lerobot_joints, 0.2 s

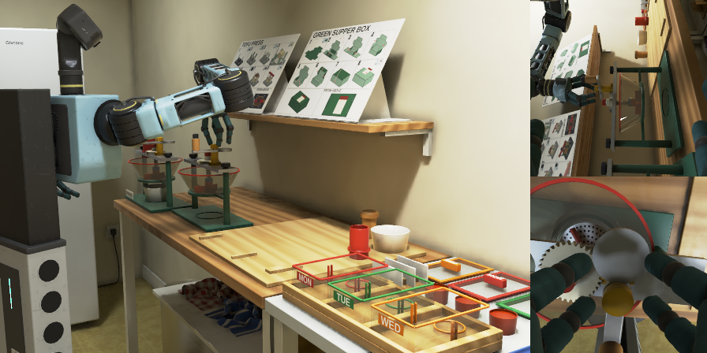R joints 111 43 -90 106 -80 98 -12, 462 -153 267, 15 -4 -99, -25 -97 0, 36, tips 18 -26 131, 19 26 131, -19 26 131, -19 -26 131. L joints 72 129 -129 130 -13 76 40, 164 236 155, 21 -98 3, 3 -3 -100, 112, tips 19 66 131, 19 -66 131, -19 -66 131, -19 66 131. Torso joints 718. Base. Camera -824 -1454 448, 75 65 -16, 65 -76 -1
{"right_j1.pos": 110.9, "right_j2.pos": 43.0, "right_j3.pos": -89.6, "right_j4.pos": 105.7, "right_j5.pos": -79.9, "right_j6.pos": 98.0, "right_j7.pos": -12.5, "right_grip.pos": 32, "right_thumb_x.pos": 18.4, "right_thumb_y.pos": -25.9, "right_thumb_z.pos": 131.2, "right_index_x.pos": 18.6, "right_index_y.pos": 25.8, "right_index_z.pos": 131.3, "right_middle_x.pos": -18.6, "right_middle_y.pos": 26.3, "right_middle_z.pos": 131.1, "right_ring_x.pos": -18.6, "right_ring_y.pos": -26.0, "right_ring_z.pos": 130.9, "left_j1.pos": 72.1, "left_j2.pos": 129.4, "left_j3.pos": -128.8, "left_j4.pos": 130.3, "left_j5.pos": -13.1, "left_j6.pos": 76.1, "left_j7.pos": 39.7, "left_grip.pos": 100, "left_thumb_x.pos": 18.6, "left_thumb_y.pos": 66.1, "left_thumb_z.pos": 131.0, "left_index_x.pos": 18.6, "left_index_y.pos": -66.1, "left_index_z.pos": 131.1, "left_middle_x.pos": -18.6, "left_middle_y.pos": -66.1, "left_middle_z.pos": 131.1, "left_ring_x.pos": -18.6, "left_ring_y.pos": 66.1, "left_ring_z.pos": 131.0, "t1.pos": 717.9, "forward.pos": 0.0, "left.pos": 0.0, "turn_left.pos": 0.0}

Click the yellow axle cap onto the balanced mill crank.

{"right_j1.pos": 110.7, "right_j2.pos": 40.4, "right_j3.pos": -89.9, "right_j4.pos": 97.0, "right_j5.pos": -72.7, "right_j6.pos": 101.0, "right_j7.pos": -17.7, "right_grip.pos": 32, "right_thumb_x.pos": 18.3, "right_thumb_y.pos": -25.7, "right_thumb_z.pos": 131.0, "right_index_x.pos": 18.6, "right_index_y.pos": 25.3, "right_index_z.pos": 131.3, "right_middle_x.pos": -18.6, "right_middle_y.pos": 26.1, "right_middle_z.pos": 131.1, "right_ring_x.pos": -18.6, "right_ring_y.pos": -26.1, "right_ring_z.pos": 130.9, "left_j1.pos": 72.0, "left_j2.pos": 129.5, "left_j3.pos": -128.6, "left_j4.pos": 130.3, "left_j5.pos": -13.1, "left_j6.pos": 76.2, "left_j7.pos": 39.8, "left_grip.pos": 100, "left_thumb_x.pos": 18.6, "left_thumb_y.pos": 66.1, "left_thumb_z.pos": 131.0, "left_index_x.pos": 18.6, "left_index_y.pos": -66.1, "left_index_z.pos": 131.1, "left_middle_x.pos": -18.6, "left_middle_y.pos": -66.1, "left_middle_z.pos": 131.1, "left_ring_x.pos": -18.6, "left_ring_y.pos": 66.1, "left_ring_z.pos": 131.0, "t1.pos": 717.5, "forward.pos": 0.0, "left.pos": -0.1, "turn_left.pos": 0.0}
